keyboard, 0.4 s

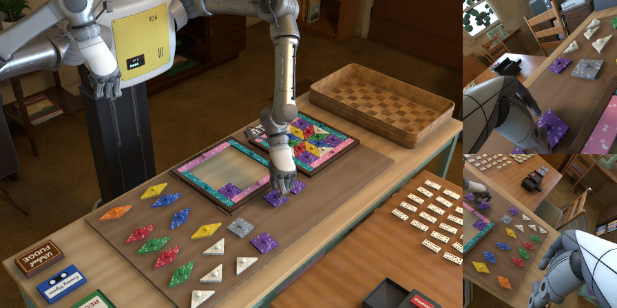R -318 640 1111, -27 93 26, 65 37 -66, 11, tips 17 31 122, 18 70 123, 7 47 80, -10 44 71. L 137 1052 1204, -6 100 -7, -34 4 94, 11, tips 17 -31 122, 18 -70 123, 7 -47 80, -11 -43 71. Base. Camera 1092, 0 60 80, 100 0 0

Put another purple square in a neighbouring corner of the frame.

L> d1 f14 x9 thumb 1 -7 0 index 1 7 0
